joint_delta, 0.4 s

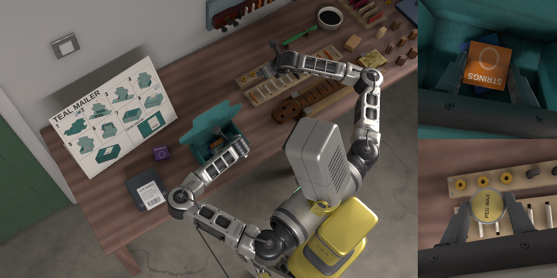R joints 88 59 -82 97 -111 74 45, 564 -316 114, 50 -4 -86, -9 -100 0, 48. L joints 87 22 -97 110 -125 79 85, 462 19 33, 49 -6 -87, -14 -99 -1, 55. Torso joints 333. Base. Camera -59 572 1638, 32 -30 -90, -68 -74 1

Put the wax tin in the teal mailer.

R500500500499500500500496 L496501499498498495500515 B500500500
